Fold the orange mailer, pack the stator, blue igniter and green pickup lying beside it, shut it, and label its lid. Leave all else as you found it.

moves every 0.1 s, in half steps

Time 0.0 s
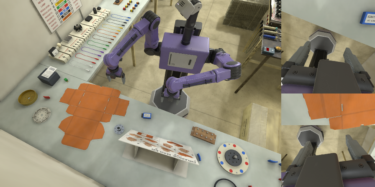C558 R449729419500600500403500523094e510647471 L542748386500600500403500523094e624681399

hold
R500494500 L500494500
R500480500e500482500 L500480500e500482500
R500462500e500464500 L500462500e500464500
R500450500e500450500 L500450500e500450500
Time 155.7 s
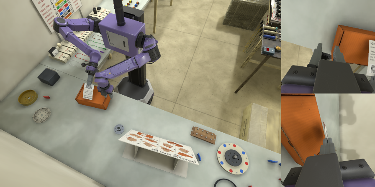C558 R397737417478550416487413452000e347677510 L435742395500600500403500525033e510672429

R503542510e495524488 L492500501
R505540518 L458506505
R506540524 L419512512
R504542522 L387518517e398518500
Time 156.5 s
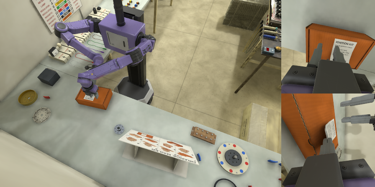C558 R398751422479550416488413452000e346684507 L405747399500600501403500525033e483678430

R502520504 L397548522e400554526
R502512502 L427554518e429548519
L463552511e463534509
L488534503e488518501
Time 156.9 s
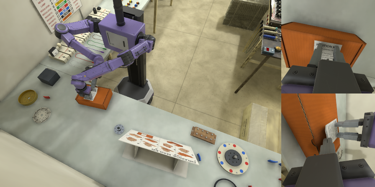C558 R398753422479550416488413452000e346686506 L393756402500600501403500525033e469687434

L500518500e498510496
hold
hold
hold
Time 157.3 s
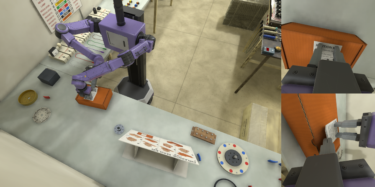C558 R398753422479550416488413452000e346686506 L393756402500600500403500525033e469687434

R502496500502500500513
R502492500
hold
R503492508
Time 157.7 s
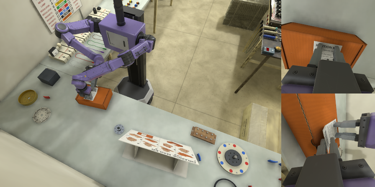C558 R398752423479550416488414451013e346685506 L393756402500600499403500525033e469687434

R506488532
R514484559
R518508573e491502511
R515542567e494526494
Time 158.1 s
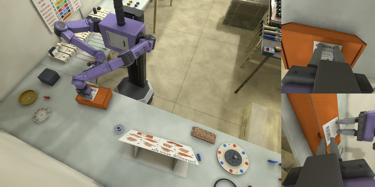C558 R401752433479550416488414451013e345683509 L393756402500600499403500525033e469687434

R509576541
R503588514 L500508502
R497576486 L505510516
R492550471 L508510531
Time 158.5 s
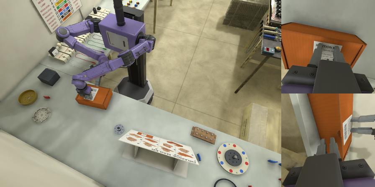C558 R401766435479550416488414451013e346692504 L393756403500600499403500525033e470687434

R494524474 L512510547
L514510553
L514510553
L514510551
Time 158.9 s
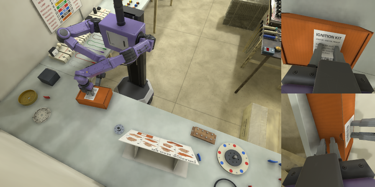C558 R401767433479550416488413452013e347693502 L395757411499600498403500525033e473681434

L514510553e518482499
L514510555e516484499
L514510557e514484499
L514510553
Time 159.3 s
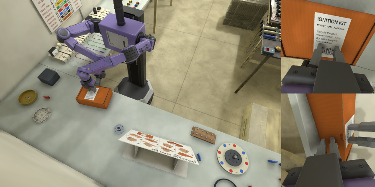C558 R401767433479550416488413452013e347693502 L397757419499600498403500525033e476678434

L509510537
R498502494500500500500 L506510522
hold
hold
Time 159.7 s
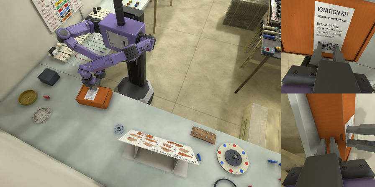C558 R401767433479550416488413452013e347693502 L398757423499600499403500525033e477676434

hold
hold
hold
R486480525510500497500 L506464502
R468458551518500497500e461452565 L516424501502500500540e527466508
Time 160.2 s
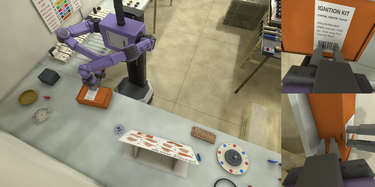C558 R400767434479551416487414451013e346692503 L399756423500600499403500525033e477675434

R440440561530502494500e444430608 L548404498502500500540e560450503
R420434552537502491500 L584420500500500500540e590452497
R408428533541500489500 L612446498502500500521e612458494
R409424515543500489540 L626462491e622466495
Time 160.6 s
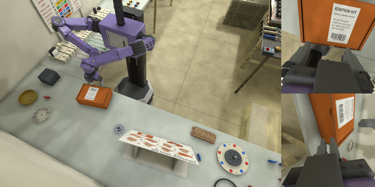C558 R387756443481568429483426434013e337681525 L410742423499600499403499525094e492666434

R410418503541500489540 L630472490e624476499
R411414497541500489540 L630474492e627486507
R413412496541500489540 L630474494500500498500e627496513
R420414498539500489539 L622474495e620504517
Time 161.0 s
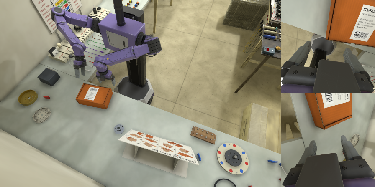C558 R371742443486584448479446418084e335674540 L433736421499600500403499525094e515663435

R446438498527500492500 L586482496
hold
hold
hold
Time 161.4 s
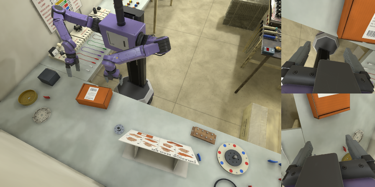C558 R365734443489591459477458412094e336672542 L444734420499600500403499525094e525664437

R498500500500500500500 L500500500
hold
hold
hold
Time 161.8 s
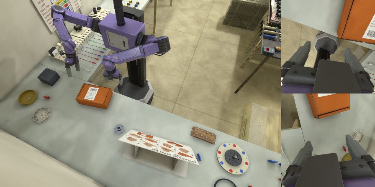C558 R364734443489591459477458412094e336672542 L444734420500600500403500525094e525664437

hold
hold
hold
hold
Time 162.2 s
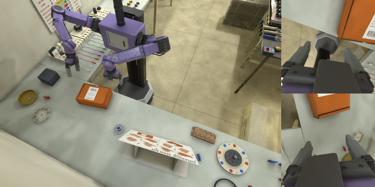C558 R364734443489591459477458412094e336672541 L444734420500600500403500525094e525664437

hold
hold
hold
hold
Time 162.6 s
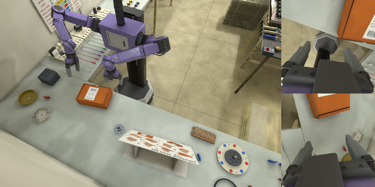C558 R364734443489591459477458412094e336672541 L444734420500600500403500525094e525664437

hold
